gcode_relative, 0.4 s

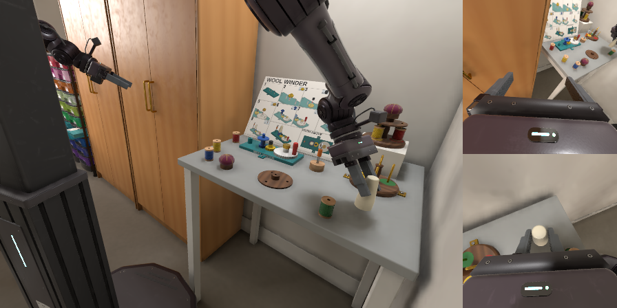R 185 -648 79, -41 -50 -77, -77 63 0, 33. L 372 194 227, 49 -72 -49, -80 -59 8, 110. Base. Camera -342 -480 347, 87 29 -40, 33 -94 5

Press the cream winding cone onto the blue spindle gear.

T1 G91 G1 X67.3 Y63.1 Z10.3 A0.5 B-0.7 C10.4 S0.0
T2 G91 G1 X0.4 Y0.4 Z-0.2
